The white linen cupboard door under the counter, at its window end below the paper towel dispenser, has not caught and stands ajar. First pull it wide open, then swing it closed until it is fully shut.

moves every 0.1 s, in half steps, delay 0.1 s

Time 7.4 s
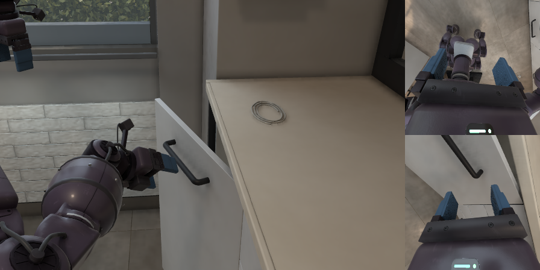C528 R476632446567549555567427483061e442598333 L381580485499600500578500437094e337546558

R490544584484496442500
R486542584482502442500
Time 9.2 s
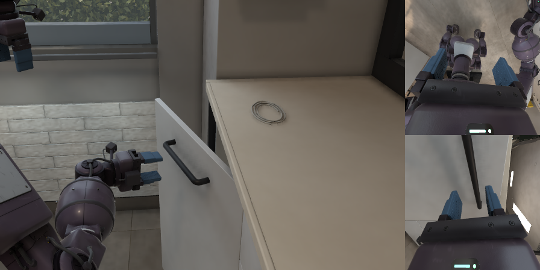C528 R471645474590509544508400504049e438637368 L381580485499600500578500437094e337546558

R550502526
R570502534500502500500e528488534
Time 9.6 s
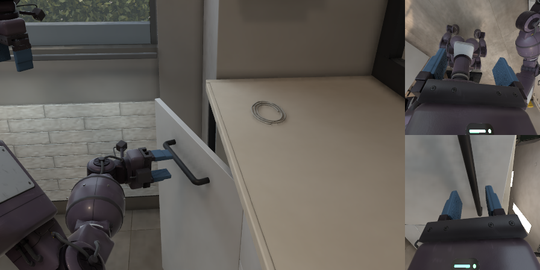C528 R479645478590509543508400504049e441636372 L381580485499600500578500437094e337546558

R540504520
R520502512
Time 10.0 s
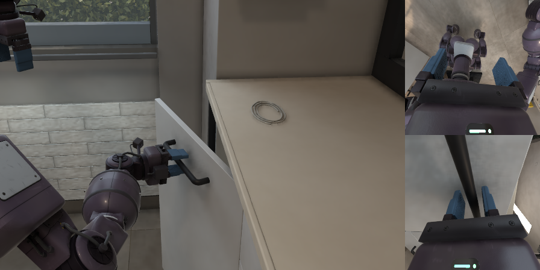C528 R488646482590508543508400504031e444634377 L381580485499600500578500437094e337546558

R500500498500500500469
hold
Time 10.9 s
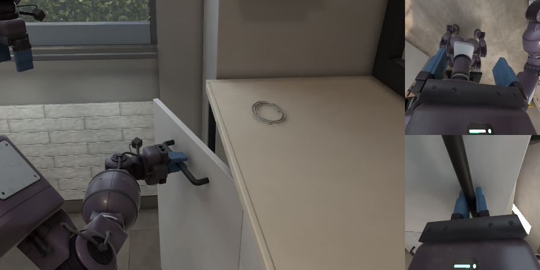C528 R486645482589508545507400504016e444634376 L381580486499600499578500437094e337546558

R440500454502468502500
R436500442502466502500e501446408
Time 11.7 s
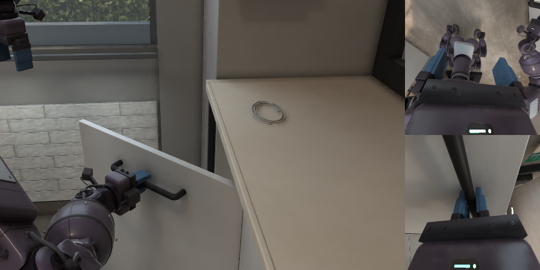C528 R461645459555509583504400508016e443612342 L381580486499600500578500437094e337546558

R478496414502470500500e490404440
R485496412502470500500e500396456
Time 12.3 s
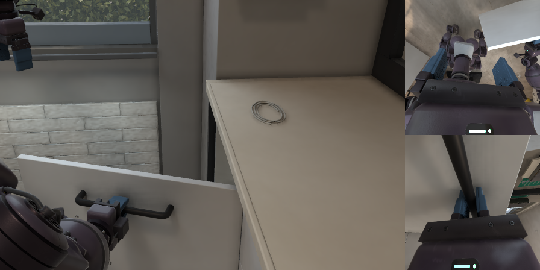C528 R450646433520510597501400510016e444579329 L381579485500600500578500437094e337546558

R514496466502488500500e516460516
R516496486
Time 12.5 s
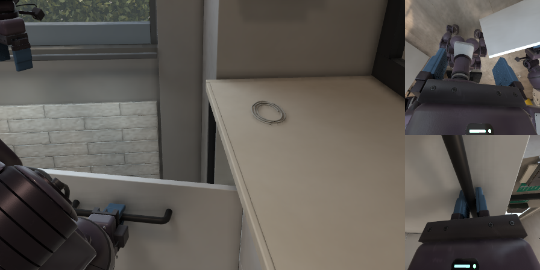C528 R450646427512509599501400509016e447571332 L381580485499600500578500437094e337546558

hold
hold
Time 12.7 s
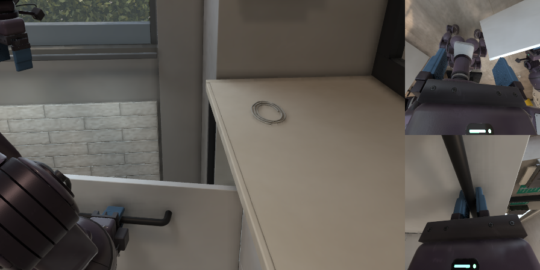C528 R450646425510509599501400509016e448569332 L381580485499600500578500437094e337546558

hold
hold
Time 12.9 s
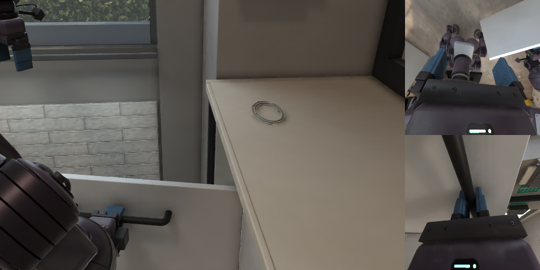C528 R450646426511510599501400510016e447569332 L381580485499600500578500437094e337546558

R520496518502510502500
R522496538502518500500
R528496562502530500500
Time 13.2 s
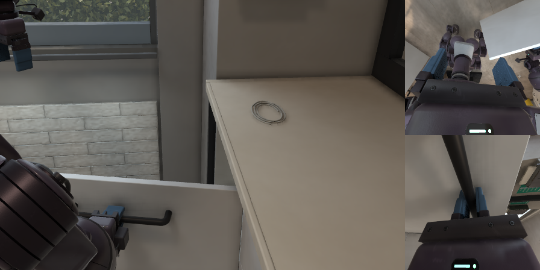C528 R450646427512510599501400510016e447570332 L381580485499600500578500437094e337546558

R534496576502534500500
R540496584502538502500e462620494
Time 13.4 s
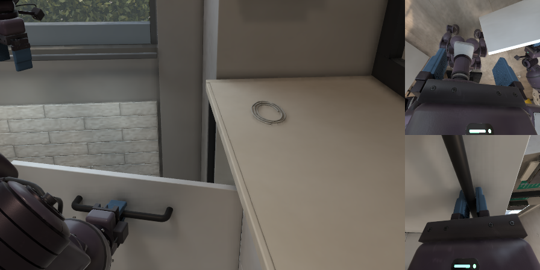C528 R451646433521510597501400510016e444578329 L381580485499600500578500437094e337546558

R547496586502538502500e476620520
R550498584502538502500e498606546
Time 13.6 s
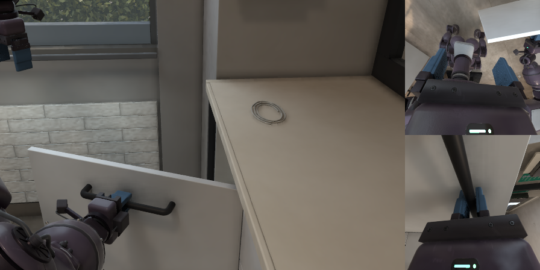C528 R452646439531509595502400509016e439592328 L381580485499600500578500437094e337546558

R554498582502536502500e514592564
R558498578502536502500e520582576
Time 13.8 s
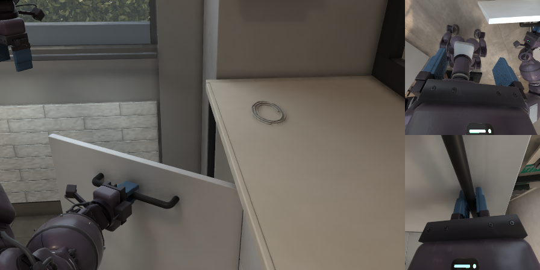C528 R456645451548509588503400508016e438604333 L381580485499600500578500437094e337546558

R562498576500536502500
R568500572500536504500
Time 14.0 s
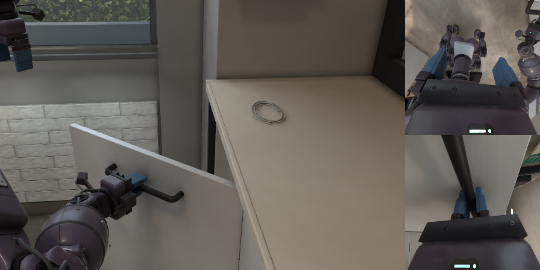C528 R460645457556509582504400508016e440613341 L381580485499600500578500437094e337546558

R570500568502534502500
R574500564502534502500e513556594
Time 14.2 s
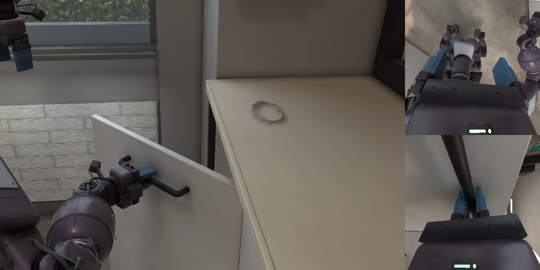C528 R467645467570509571505400507016e441622350 L381580485499600500578500437094e337546558

R578500560502534502500e513548596
R582500554500536502500e511540596
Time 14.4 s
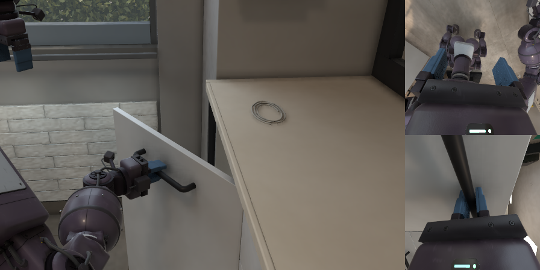C528 R474645473579508561506400506016e441629360 L381580485499600500578500437094e337546558

R582500550500534502500e509534596
R586502543502534502500e509524594
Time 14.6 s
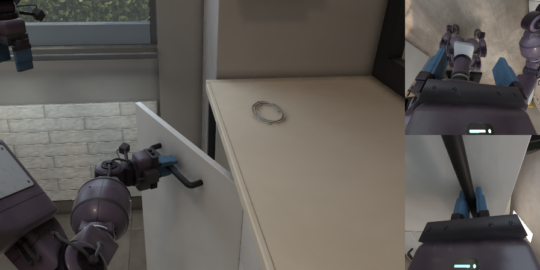C528 R482645479587508549507400505016e442634371 L381580485499600500578500437094e337546558

R586502537502534502500
R582502532502532502500
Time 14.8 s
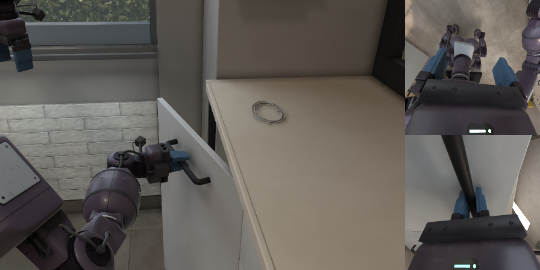C528 R491645484593508536507400504016e443637381 L381580485499600500578500437094e337546558

R572502524502528502500
R560502518502522502500
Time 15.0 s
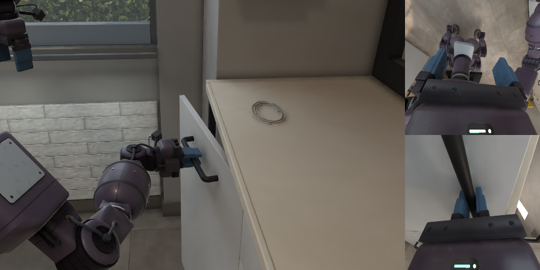C528 R500645487597508524507400503016e443639391 L381580485499600500578500437094e337546558

R548502512502516502500
R534502508502510502500
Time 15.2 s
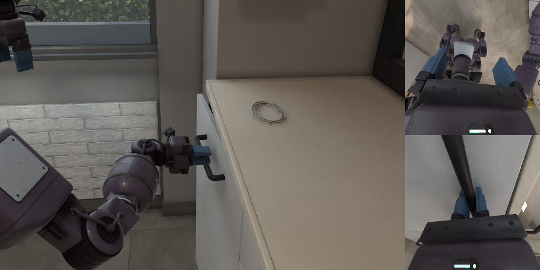C528 R507645489599508514507400502016e444639398 L381580485499600500578500437094e337546558

R522502506502506502500
hold
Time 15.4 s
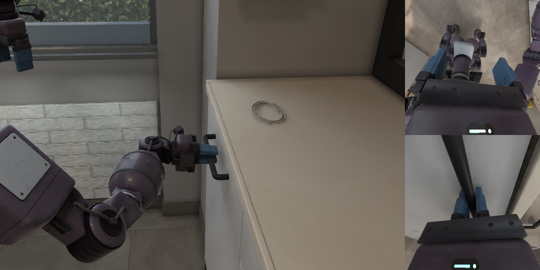C528 R511645490599508508508400501016e444638403 L381580485499600500578500437094e337546558

hold
hold
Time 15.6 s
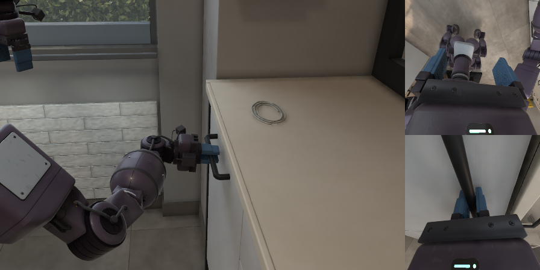C528 R511645490599508507508400501016e444638403 L381580485499600500578500437094e337546558

hold
R504502504502500502516
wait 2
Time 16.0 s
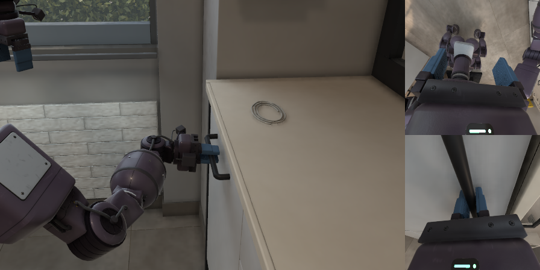C528 R511645490599508507508400501016e444638403 L381580485499600500578500437094e337546558

hold
hold
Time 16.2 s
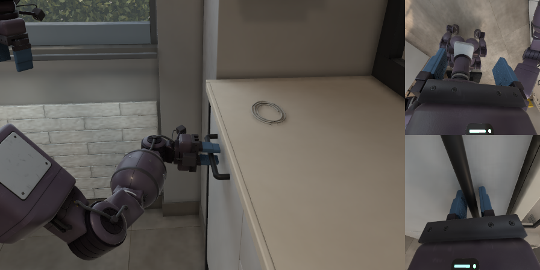C528 R512645490599508507508400501032e444638403 L381580485499600500578500437094e337546558

hold
R496500498500500500522
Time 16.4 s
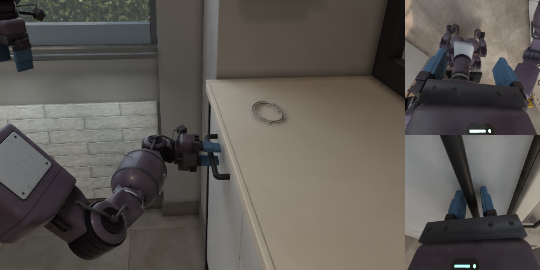C528 R512645490599509507509400500032e444638404 L381580485499600500578500437094e337546558

R478498496
R452496492500498500530
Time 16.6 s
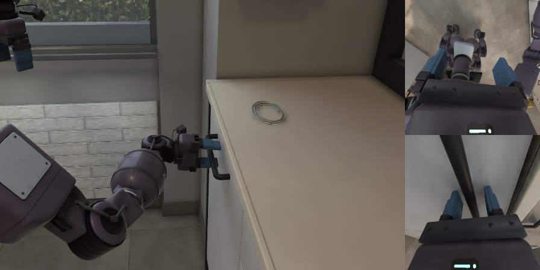C528 R511645490599509507509400500053e444638404 L381580485499600500578500437094e337546558

R424492490500494500500
R406490493500488500526e482514462
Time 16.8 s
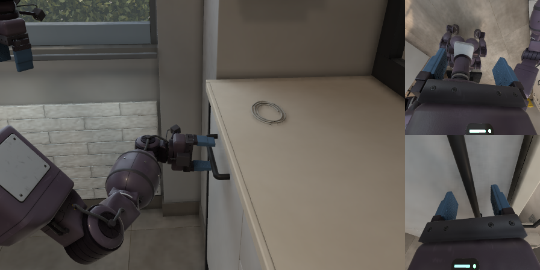C528 R505644489599509508509400501075e443639402 L381580485499600500578500437094e337546558

R396490495500482500500e482512458
R398490495500478500500e484510456
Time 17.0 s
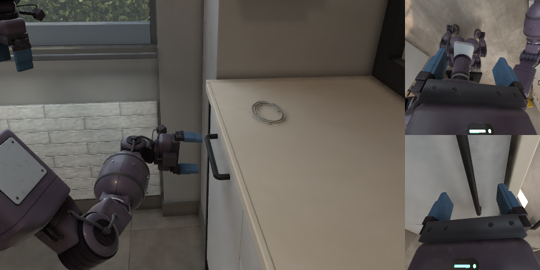C528 R495643489599509513509400501094e441641398 L381580485499600500578500437094e337546558

R416494496500480500500
R440494498500482498500
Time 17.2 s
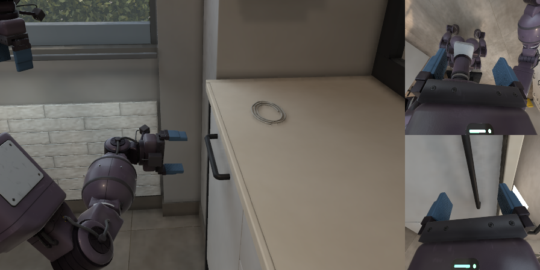C528 R485642488597509521509400502094e439642394 L381580485499600500578500437094e337546558

R468496500
R488498500500496500500
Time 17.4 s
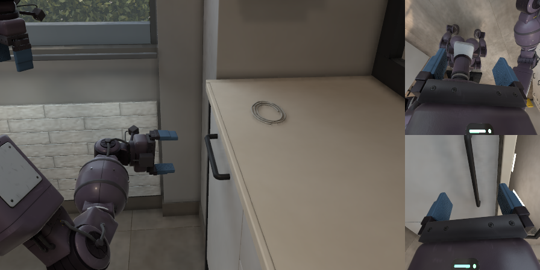C528 R480642488596509526508400502094e438643391 L381580485499600500578500437094e337546558

hold
hold
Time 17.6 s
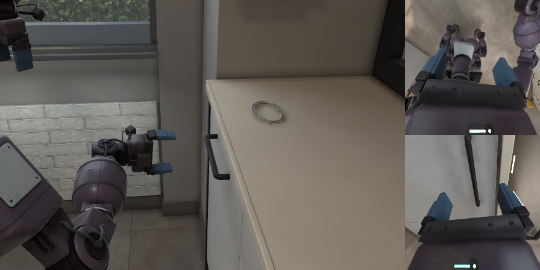C528 R479642488596509527509400502094e438643390 L381580485499600500578500437094e337546558

hold
R500500500
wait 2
R498500502
hold
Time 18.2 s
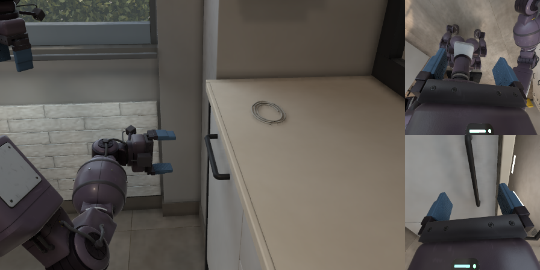C528 R479642488596509527509400502094e438643390 L381580485499600500578500437094e337546558

hold
hold
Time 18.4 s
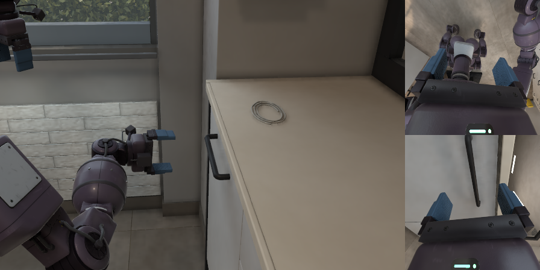C528 R479642488596509527509400502094e437643390 L381580485499600500578500437094e337546558

hold
hold
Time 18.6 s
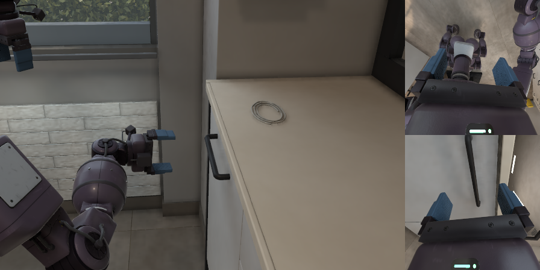C528 R479642488596509527509400502094e437643390 L381580485499600500578500437094e337546558

hold
hold
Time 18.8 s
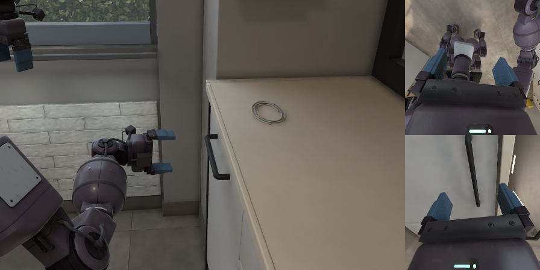C528 R479642488596509527509400502094e437643390 L381580485499600500578500437094e337546558

hold
hold
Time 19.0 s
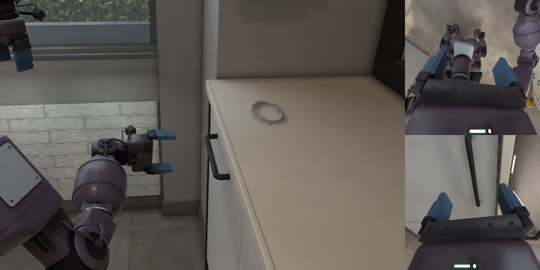C528 R479642488596509527509400502094e437643390 L381580485499600500578500437094e337546558

hold
hold
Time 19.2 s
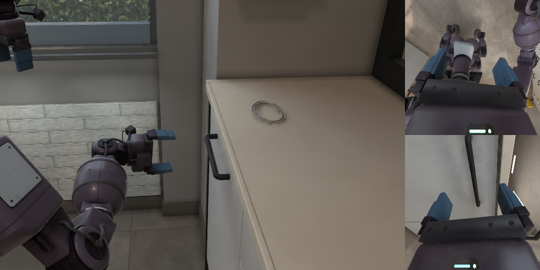C528 R479642488596509527509400502094e437643390 L381580485499600500578500437094e337546558

done
